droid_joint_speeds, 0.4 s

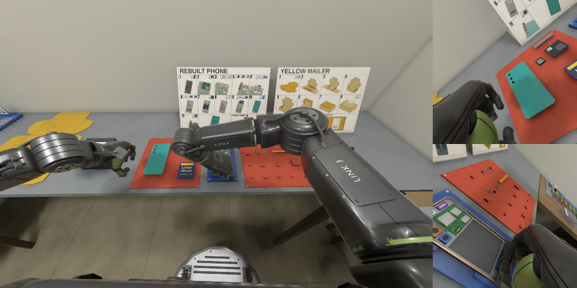R joints 89 -3 -104 86 -93 114 -6, 406 -7 8, 0 -3 -100, 7 -100 3, 0, tips 17 40 106, 19 52 108, 6 44 74, -10 40 66, -21 39 60. L joints 106 86 -108 138 57 -67 61, 383 309 76, 0 0 -100, -100 -4 0, 18, tips 17 -24 107, 17 -70 107, 7 -43 74, -10 -41 66, -21 -39 60. Torso joints 327. Base. Camera 101 5 492, 69 2 -73, 3 -100 0

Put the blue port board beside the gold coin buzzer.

[0.00, -0.02, 0.00, -0.01, 0.01, 0.00, 0.01, 1.00, 0.002, -0.002, -0.003, 0.001, -0.003, -0.002, 0.000, 0.000, -0.005, 0.000, 0.000, -0.008, 0.002, 0.000, -0.007, 0.00, 0.00, 0.00, 0.00, 0.00, 0.00, 0.00, 0.81, 0.000, 0.000, 0.000, 0.000, 0.000, 0.000, 0.000, 0.000, 0.000, 0.000, 0.000, 0.000, 0.000, 0.000, 0.000, 0.000, 0.000, 0.000, 0.000]
